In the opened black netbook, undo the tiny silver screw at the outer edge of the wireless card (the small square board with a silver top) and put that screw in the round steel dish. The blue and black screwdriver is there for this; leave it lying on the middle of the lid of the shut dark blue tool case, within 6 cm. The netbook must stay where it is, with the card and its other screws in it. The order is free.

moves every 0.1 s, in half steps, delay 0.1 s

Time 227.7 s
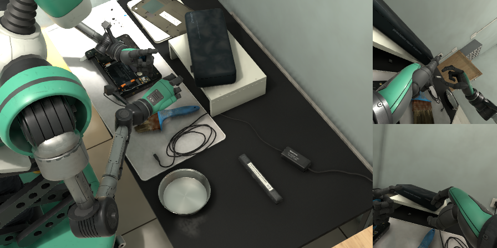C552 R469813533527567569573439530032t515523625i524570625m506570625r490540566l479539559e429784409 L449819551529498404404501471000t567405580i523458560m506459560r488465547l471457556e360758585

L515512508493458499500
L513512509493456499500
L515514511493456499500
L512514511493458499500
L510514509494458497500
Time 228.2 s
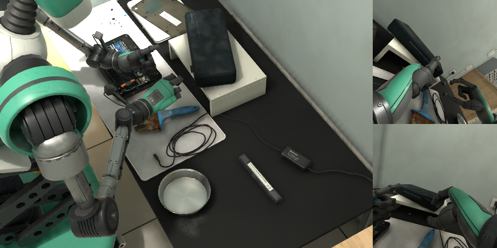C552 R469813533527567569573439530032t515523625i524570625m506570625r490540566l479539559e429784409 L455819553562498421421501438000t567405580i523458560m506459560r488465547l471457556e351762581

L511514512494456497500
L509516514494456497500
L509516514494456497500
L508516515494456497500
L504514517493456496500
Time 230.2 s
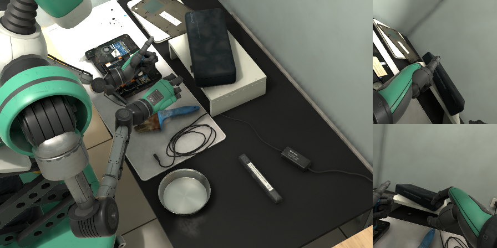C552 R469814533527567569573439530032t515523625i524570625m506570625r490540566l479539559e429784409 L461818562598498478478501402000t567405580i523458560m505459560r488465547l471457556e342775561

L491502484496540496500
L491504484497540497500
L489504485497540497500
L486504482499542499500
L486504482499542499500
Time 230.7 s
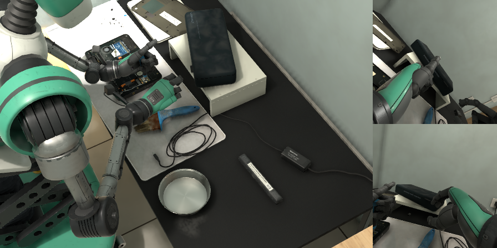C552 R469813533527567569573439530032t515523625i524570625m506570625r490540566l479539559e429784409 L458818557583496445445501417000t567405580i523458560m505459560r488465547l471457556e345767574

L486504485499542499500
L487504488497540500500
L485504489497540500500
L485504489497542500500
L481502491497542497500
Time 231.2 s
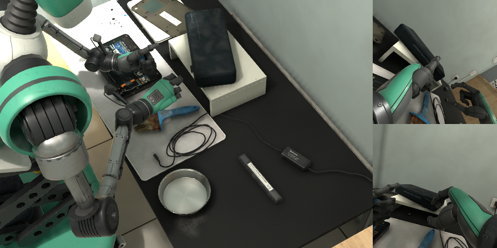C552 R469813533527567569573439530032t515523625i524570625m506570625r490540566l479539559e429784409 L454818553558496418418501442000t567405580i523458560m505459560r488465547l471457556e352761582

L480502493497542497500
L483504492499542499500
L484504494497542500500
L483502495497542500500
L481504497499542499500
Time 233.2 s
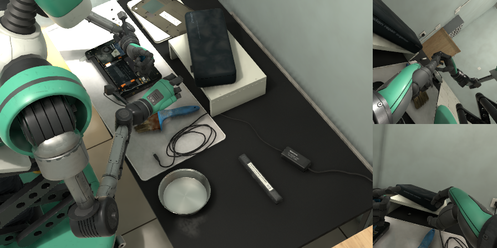C552 R469813533527567569573439530032t515523625i524570625m506570625r490540566l479539559e429784409 L439818551475496403403502525000t567405580i523458560m505459560r488465547l471457556e379761581

L508512497496478502500
L514510496496464502500
L515510498494460500500
L517510499493458502500
L518510500493458502500
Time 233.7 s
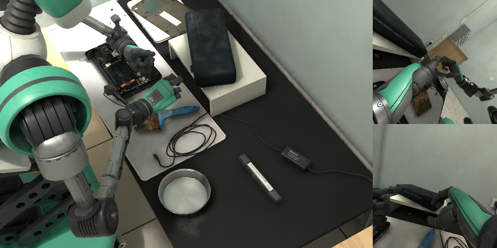C552 R469813533527567569573439530032t515523625i524570625m506570625r490540566l479539559e429784409 L443819550499497400400502500000t567405580i523458560m506459560r488465547l471457556e367760584

L516512501494458500500
L517512502494458500500
L519512506493456502500
L519512506493456502500
L516512506494456500500
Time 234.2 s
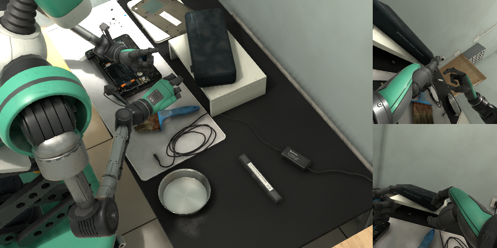C552 R469813533527567569573439530032t515523625i524570625m506570625r490540566l479539559e429784409 L450819551536497407407501464000t567405580i523458560m506459560r488465547l471457556e356760583

L513512509493458499500
L513514509493458499500
L512514511494456497500
L509514511494456497500
L512516513493456499500
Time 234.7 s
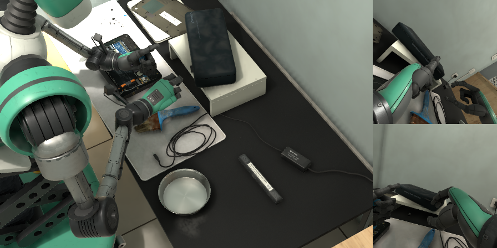C552 R469813533527567569573439530032t515523625i524570625m506570625r490540566l479539559e429784409 L455819554567498426426502433000t567405580i523458560m506459560r488465547l471457556e347765577

L511516515493456499500
L508516512494456497500
L506516514494456497500
L507516517494456497500
L504516517494456495500
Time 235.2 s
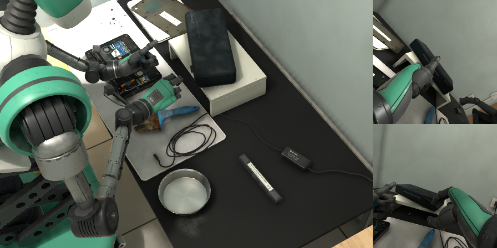C552 R469813533527567569573439530032t515523625i524570625m506570625r490540566l479539559e429784409 L460819559590498456456502410000t567406580i523458560m506459560r488465547l471457556e341773563

L501516517494456495500
L499518516496456496500
L501518517496456496500
L498518514496464496500
L495516509494480495500
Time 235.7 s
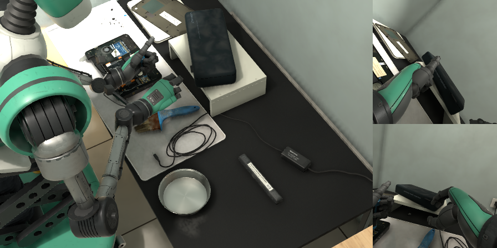C552 R469813533527567569573439530032t515523625i524570625m506570625r490540566l479539559e429784409 L462819564600499491491502400000t567406580i523458560m506459560r488465547l471457556e341782545

L495516503
hold
hold
L496514496497504495500
L494510489497520495500
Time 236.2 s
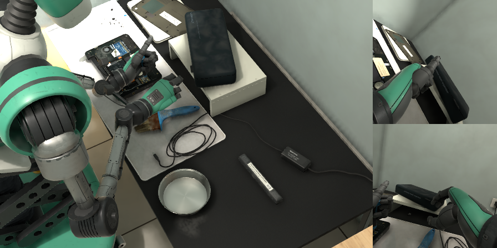C552 R469813533527567569573439530032t515523625i524570625m506570625r490540566l479539559e429784409 L462819565600499495495501400000t567406580i523458560m506459560r488465547l471457556e341782545

L492506485495534493500
L491504484495540493500
L489502482497540495500
L489504482498540496500
L491504484497540497500
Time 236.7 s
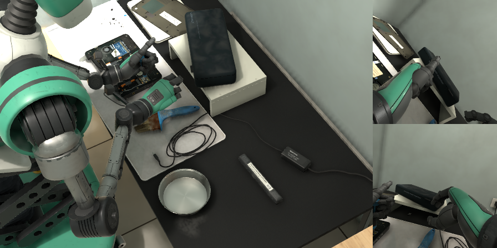C552 R469813533527567569573439530032t515523625i524570625m506570625r490540566l479539559e429784409 L460818560593497464464501407000t567405580i523458560m505459560r488465547l471457556e340774562

L488502484497540497500
L488504484499540499500
L486504485499542499500
L485504487497542500500
L485504487497542500500
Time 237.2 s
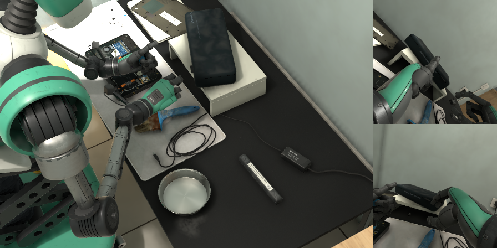C552 R469813533527567569573439530032t515523625i524570625m506570625r490540566l479539559e429784409 L456818555574496433433501426000t567405580i523458560m505459560r488465547l471457556e345765576

L485502489497542500500
L482504490499542499500
L482504490499540499500
L484502494497540500500
L484504494497542500500
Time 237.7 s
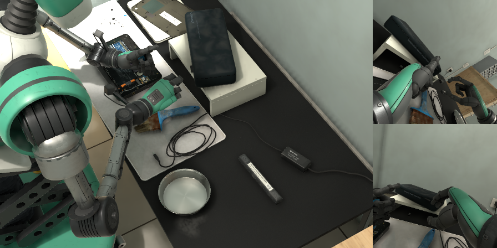C552 R469813533527567569573439530032t515523625i524570625m506570625r490540566l479539559e429784409 L451818552545496411411501455000t567405580i523458560m505459560r488465547l471457556e354761582

L481504494499542499500
L480504495499542499500
L481502497497542500500
L483502498497542500500
L483502498497542500500
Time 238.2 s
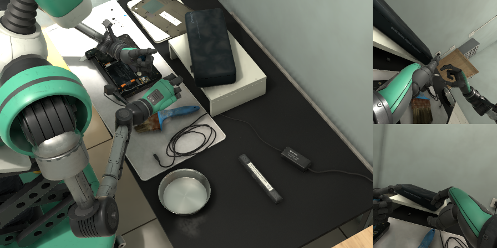C552 R469813533527567569573439530032t515523625i524570625m506570625r490540566l479539559e429784409 L445818550510496401400501490000t567405580i523458560m505459560r488465547l471457556e365760584

L480504501499542499500
L482504502499542499500
L486502504497536500500
hold
L499502499
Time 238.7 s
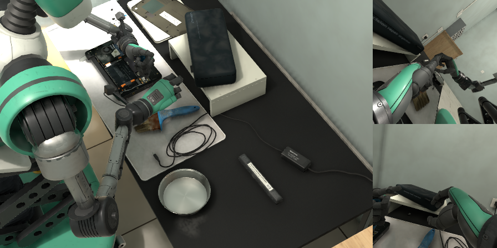C552 R469814533527567569573439530032t515523625i524570625m506570625r490540566l479539559e429784409 L439818551476495403403501524000t567405580i523458560m505459560r488465547l471457556e378762581

hold
hold
L501504499
L500508497
L499510499
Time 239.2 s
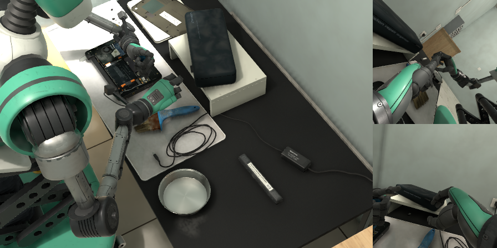C552 R469813533527567569573439530032t515523625i524570625m506570625r490540566l479539559e429784409 L439818551475495403403501525000t567405580i523458560m505459560r488465547l471457556e378762580

L499510499
L501512499497494500500
L508512494497478500500
L515510495496464502500
L518510498495460503500
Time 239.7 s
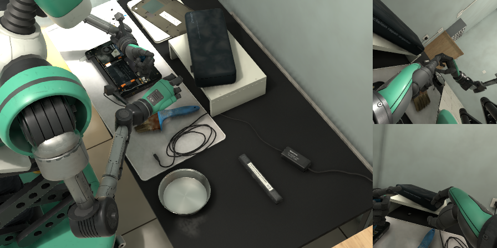C552 R469813533527567569573439530032t515523625i524570625m506570625r490540566l479539559e429784409 L442819551489497401401502511000t567405580i523458560m506459560r488465547l471457556e372761582

L517510499493458502500
L516512501494458500500
L516512501494458500500
L519512503493456502500
L519512506493456502500
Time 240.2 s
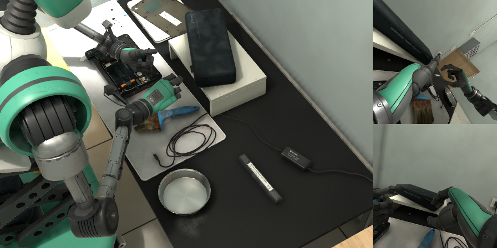C552 R469813533527567569573439530032t515523625i524570625m506570625r490540566l479539559e429784409 L448819550525498403403502475000t567405580i523458560m506459560r488465547l471457556e359761583

L514514505494458500500
L515512508493458499500
L515512511493456499500
L513514509493456499500
L512514511493456499500
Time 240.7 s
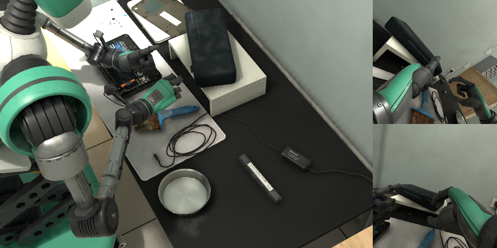C552 R469813533527567569573439530032t515523625i524570625m506570625r490540566l479539559e429784409 L454819553559498419419502441000t567405580i523458560m506459560r488465547l471457556e349764579

L512514513493456499500
L511516512494456497500
L509516514494456497500
L506516514494456497500
L506516514494456497500
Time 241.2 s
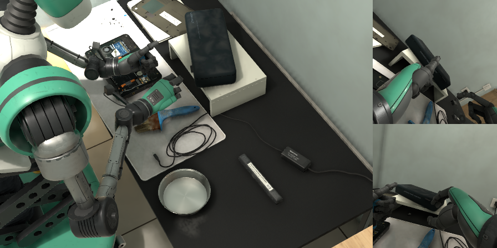C552 R469813533527567569573439530032t515523625i524570625m506570625r490540566l479539559e429784409 L459819557584498446446502416000t567406580i523458560m506459560r488465547l471457556e341771566

L505516515494456497500
L502516518493456496500
L502518518493456496500
L501518517496456496500
L500518518496456496500
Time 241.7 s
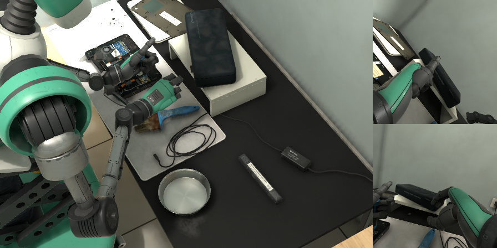C552 R469813533527567569573439530032t515523625i524570625m506570625r490540566l479539559e429784409 L462819563598498480480502402000t567406580i523458560m506459560r488465547l471457556e339781546

L498518514496464496500
L495518509494480495500
L493516502
hold
hold
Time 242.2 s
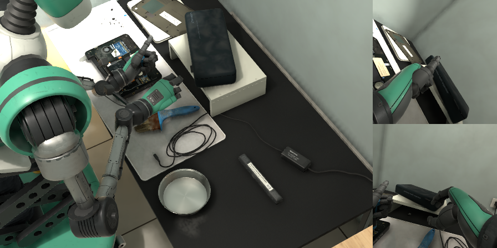C552 R469813533527567569573439530032t515523625i524570625m506570625r490540566l479539559e429784409 L462818565600498495495501400000t567406580i523458560m506459560r488465547l471457556e341783537

hold
L494512495497510495500
L494508486497528495500
L492506482497538495500
L489504482497540495500
L491502484496540496500
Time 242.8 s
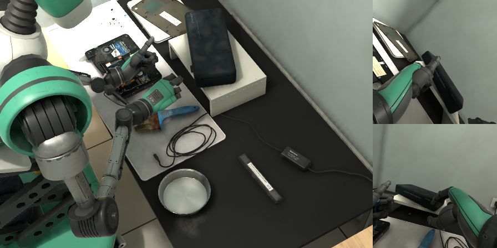C552 R469813533527567569573439530032t515523625i524570625m506570625r490540566l479539559e429784409 L461818562597498475475501403000t567406580i523458560m505459560r488465547l471457556e338779551

L491504484497540497500
L489504485497540497500
L486502485497540497500
L486504485499540499500
L486504485499540499500
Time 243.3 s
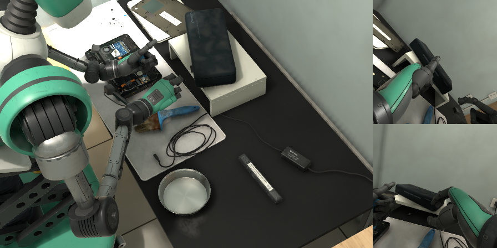C552 R469813533527567569573439530032t515523625i524570625m506570625r490540566l479539559e429784409 L458818556581496442442501418000t567405580i523458560m505459560r488465547l471457556e342769570

L487504488497542500500
L485504489497542500500
L485504489497542500500
L482504490499542499500
L481502491499542499500
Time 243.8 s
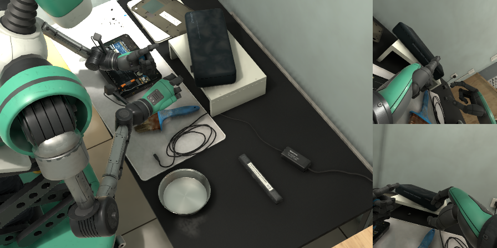C552 R469813533527567569573439530032t515523625i524570625m506570625r490540566l479539559e429784409 L453818552555496417417500445000t567405580i523458560m505459560r488465547l471457556e350763580

L481504491499542499500
L483504495497542500500
L483502495497542500500
L480504495499542499500
L481504497499542499500
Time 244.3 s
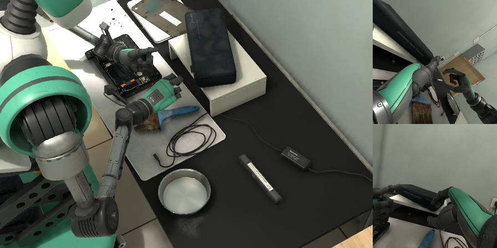C552 R469813533527567569573439530032t515523625i524570625m506570625r490540566l479539559e429784409 L447818551521496402402501479000t567405580i523458560m505459560r488465547l471457556e360761583

L482502500497542500500
L483502501497542500500
L483502501497542500500
L482504502499540499500
L487504502499528499500
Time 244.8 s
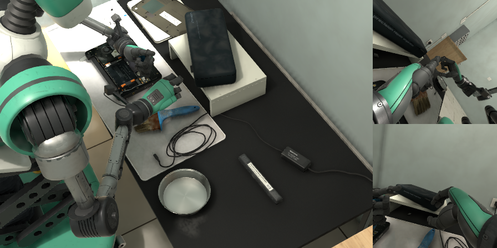C552 R469813533527567569573439530032t515523625i524570625m506570625r490540566l479539559e429784409 L441818551484495401401501516000t567405580i523458560m505459560r488465547l471457556e375762581

hold
hold
L500502497499502501500
hold
hold
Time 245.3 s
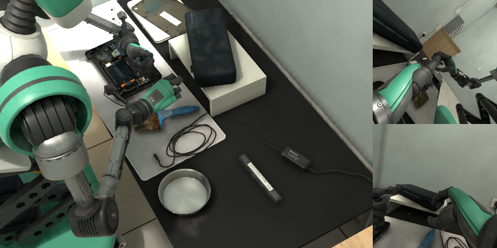C552 R469814533527567569573439530032t515523625i524570625m506570625r490540566l479539559e429784409 L439818551475496403403501525000t567405580i523458560m505459560r488465547l471457556e377762580

hold
L501506499
L501508499
L500510497
L500512497497498500500
L505510497496486502500
